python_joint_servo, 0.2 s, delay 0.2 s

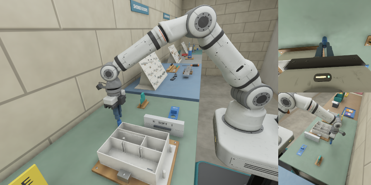R joints -25 36 83 0 60 25, 612 254 69, 0 0 -100, 0 -100 0, 12. Torso joints 424. Camera 276 670 424, 41 -81 -42, -90 -42 -8
arm.servo_j([-0.432, 0.633, 1.457, -0.001, 1.050, 0.432])
arm.gripper.move(0.012)
torso.move(0.424)

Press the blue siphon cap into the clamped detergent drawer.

arm.servo_j([-0.437, 0.601, 1.422, -0.001, 1.118, 0.437])
arm.gripper.move(0.007)
